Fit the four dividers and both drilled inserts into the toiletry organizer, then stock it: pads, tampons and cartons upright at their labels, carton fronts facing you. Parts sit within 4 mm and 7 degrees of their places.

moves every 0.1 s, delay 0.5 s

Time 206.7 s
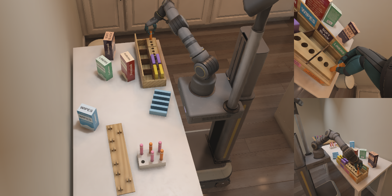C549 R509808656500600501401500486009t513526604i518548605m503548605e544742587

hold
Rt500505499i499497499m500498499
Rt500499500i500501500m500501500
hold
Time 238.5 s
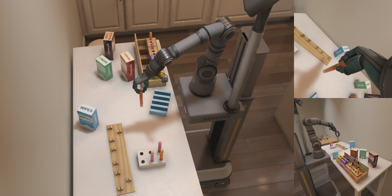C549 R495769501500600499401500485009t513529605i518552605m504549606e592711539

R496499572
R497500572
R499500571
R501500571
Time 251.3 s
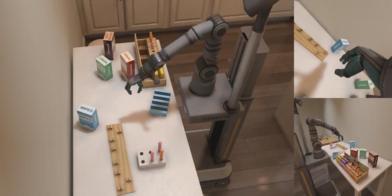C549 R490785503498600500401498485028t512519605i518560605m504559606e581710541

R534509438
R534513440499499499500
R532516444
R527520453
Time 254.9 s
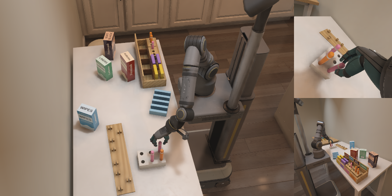C549 R518811449500600500401499484028t512519605i518560605m504559606e556719519

Rt500505500i500494500m500494500
Rt500505500i500494500m500494500
Rt500505500i500494500m500494500
Rt500502500i500494500
Rt500502499i500497500m500498499
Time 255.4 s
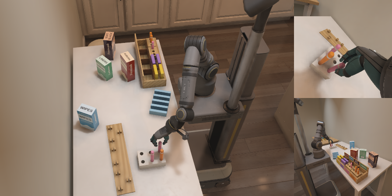C549 R518811449499600500401499484020t512523605i518556606m504555606e556719519

Rt501507498i500497499m500497498
Rt501512497i500496498m500496498
Rt501513496i499495497m500496498
Ri499494497m500495498
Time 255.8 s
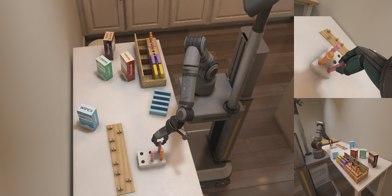C549 R518811449499600500401499484011t513527605i518550606m504550607e556719519

hold
Rt500508498i500495499m500495498
hold
hold
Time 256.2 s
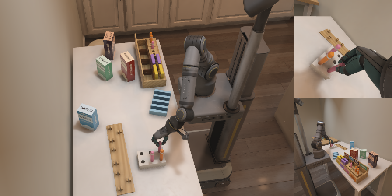C549 R518811449499600500401499484009t513528605i518549606m504549606e556719519

R500486501
R499473501
R499459501
R499452502
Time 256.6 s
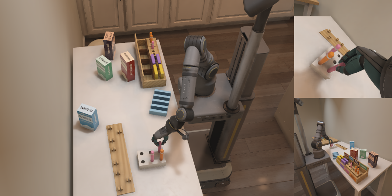C549 R518811449499600500401499484009t513528605i518549605m503549606e556719519

R497445505
R493439510
R487437520
R480440530
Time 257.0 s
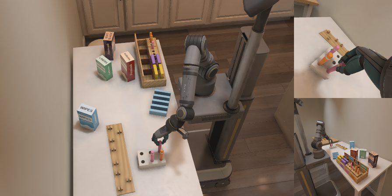C549 R518806449499600500401499484009t513528605i518549606m503549606e559717522

R474447540501500500500
R470455547t500510497
R466464554t500511497i499494498
R464471558t500512496
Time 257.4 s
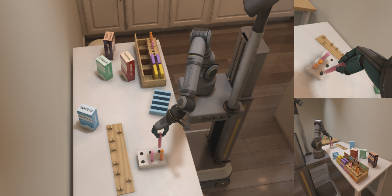C549 R517789451500600499401500484009t513528605i518549606m503549606e566713529

R464477561
R464482562
R465486564
R467489565
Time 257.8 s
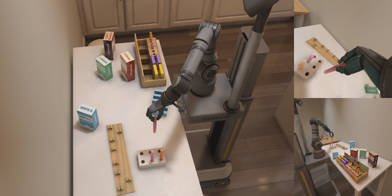C549 R509771463500600500401500484009t513528605i518549606m503549606e577710537

R469492567500501500500
R472494568
R474496570
R477497570
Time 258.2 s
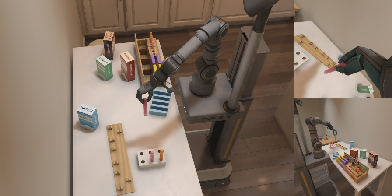C549 R498764482500600500401500484009t512528605i517549606m503549606e583710540

R481498572501500501500
R485499572
R490499573
R494500573
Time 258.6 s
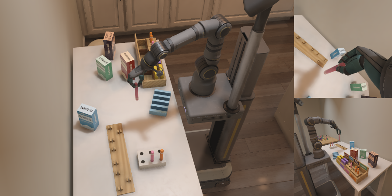C549 R488761504500600499401500485009t512528605i517549606m503549606e585710542

R499500573
R503500573
R508501573
R512501572501501499500
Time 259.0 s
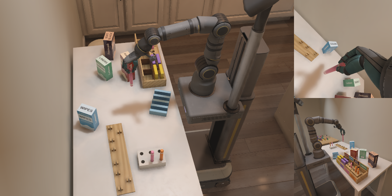C549 R482761527499600499401499485009t512528605i517549606m503549606e585710544

R516502572
R520503570
R523505569
R526506568
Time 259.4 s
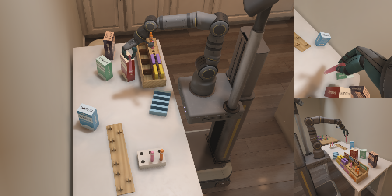C549 R482761550499600499401499485009t512528605i517549606m503549606e585710546

R528508567
R530510566
R531513564t499511497i500493498
R532516563
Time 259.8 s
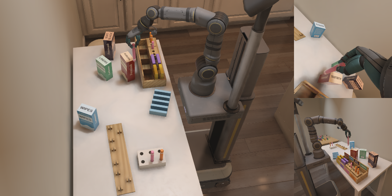C549 R486761571500600500401500485009t512528605i517549606m503549606e583710547

R532522561
R531528558
R528535552
R525542545
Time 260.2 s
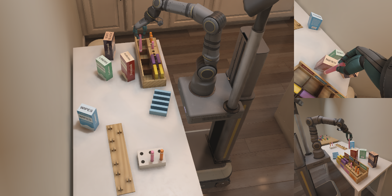C549 R496764595499600500401499485009t512528605i517549606m503549606e577710549

R519544533
R513543522
R507535511
R503527505t502511497
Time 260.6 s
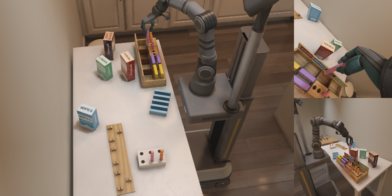C549 R507771615499600500401499485009t511528605i518548606m503549606e565712554

R500516501
hold
hold
Rt501509497i499496498m501496498
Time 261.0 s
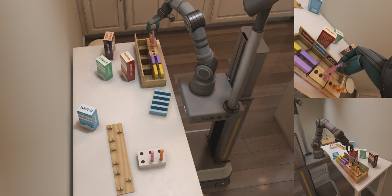C549 R513785626499600500401499485009t511528605i518548606m503549606e557716561

hold
hold
hold
hold
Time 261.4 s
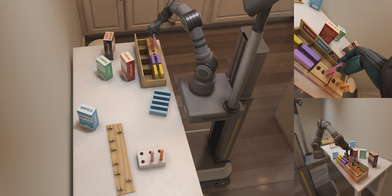C549 R513791627499600500401499485009t512528605i518548606m503549606e556717562

R500500499
hold
hold
hold
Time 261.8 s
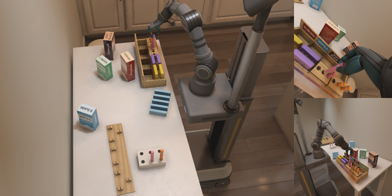C549 R513791627499600500401499485009t512528605i517549605m504550606e556717562

R499500500
R499502500
R500503499
R500505499499500501500
R500505499
R499506500
R499507500
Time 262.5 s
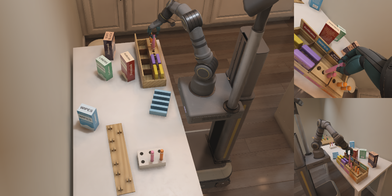C549 R513791626499600500401499485009t512528605i517549605m504550606e556717562

R499507500
R500508499
R500507500
R500507500
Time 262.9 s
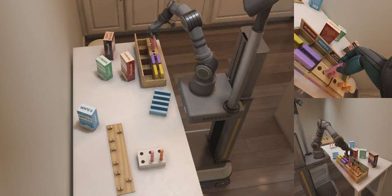C549 R513792626498600500401498485009t512528605i517549605m504550606e556717562

R499507500t502509498
R499507500
R499508500
R500508500
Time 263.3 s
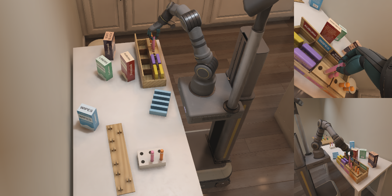C549 R513795626498600499401498485009t512528605i517549605m504550606e555718563

R500508499
R500507499
R499507499
R499507500
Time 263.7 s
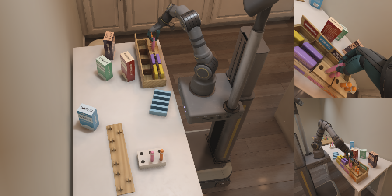C549 R513797626498600499401498485009t513528605i517549605m504549606e554719564

R499507500
R500507500
R500508500
R500508500
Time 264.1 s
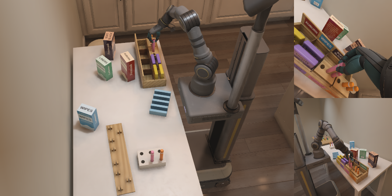C549 R514800626498600499401498485009t513528605i517549605m504549606e554719564

R499508500
R499507500
R499507500
R500507500
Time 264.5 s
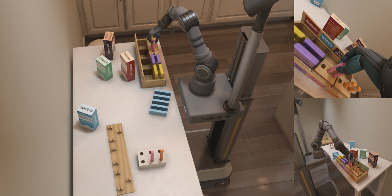C549 R513802626498600499401498485009t513528605i517549605m504549606e553720565

R500508500
R500508499
R499507499
R499507500
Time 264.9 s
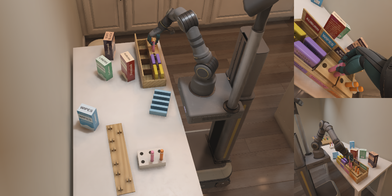C549 R513805626498600499401498485009t513528605i517549605m504549606e552721566

R499507500
R500507500
hold
hold
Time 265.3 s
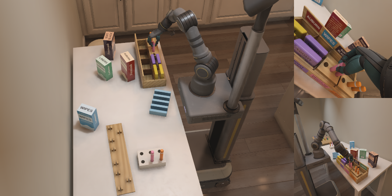C549 R513808626498600499401498485009t513528605i517549605m504549606e551721567

hold
R499501500t500506498i500497499m500497499
Rt500502500i500499500m500499500
Rt500499500i500501500m500501500
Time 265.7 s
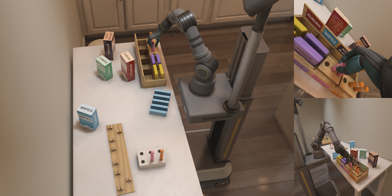C549 R513810626498600499401498485009t513528605i517549605m504549606e550722568

Rt500499500i500502500m500502500
Rt500498500i500502500m500502500
Rt500498500i500503500m500503500
Rt500494500i500506500m500506500
Ri500506500m500507500
Rt500496499i500505500m500505499
Rt500499499
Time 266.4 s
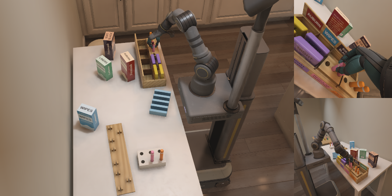C549 R513810626498600499401498485013t513526605i517551605m504551606e550722568

hold
hold
hold
hold
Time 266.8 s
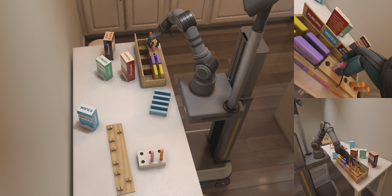C549 R513810626498600499401498485024t512520605i518557605m504558606e550722568

R500487500t500499500i500501500m500501500
R499474499
R498464497i500501500
R495463492t500499500
R488466482
R480469469
R473474456
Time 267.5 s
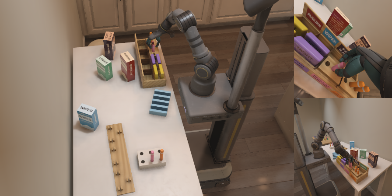C549 R513809626498600499401498486026t513520604i518559605m504559605e551721567

R467478446
R465483440
R463487438
R464490437
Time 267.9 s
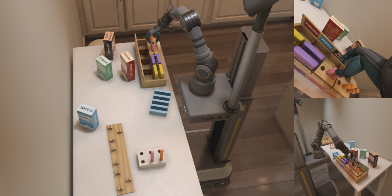C549 R511797623498600500401498485027t512519604i518559605m504559605e557716561

R465492436
R467493435
R468494434
R470495433
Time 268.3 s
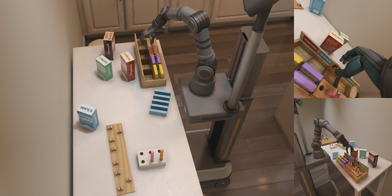C549 R501790606499600500401498486027t512519604i518559605m504559605e567711552

R472496432
R475497431
R478498430
R481498429500499501500
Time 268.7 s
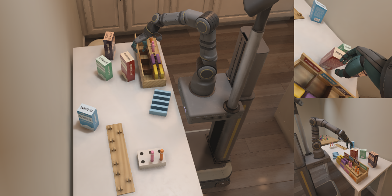C549 R490787585499600499401499486027t512519604i518559605m504559605e574710548

R485498428
R489498428
R492498427499500500500
R496498427
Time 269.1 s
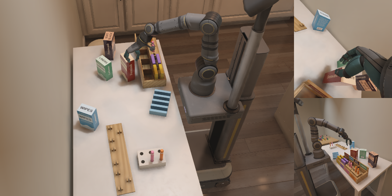C549 R482786563499600500401499485028t512519604i518559605m504559605e576710546

R500498427
R505499427
R509499428
R513500428499500500500
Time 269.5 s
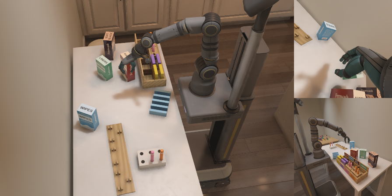C549 R477786539499600500401499485028t512519604i518559605m504559605e575710544

R516500429
R519500430
R521501431
R524502432
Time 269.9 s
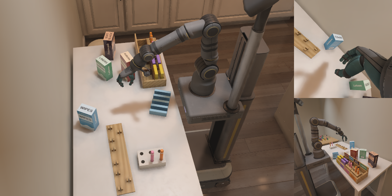C549 R477785515499600500401499485028t512519604i518559605m504559605e573710541

R526503433
R528503433
R530504434
R531506435
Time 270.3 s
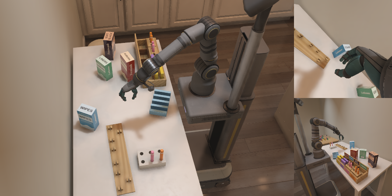C549 R483785492499600500401499485028t512519604i518559605m504559605e570711537

R532509436e490511468
R532513439499499499500
R531516443
R526520452
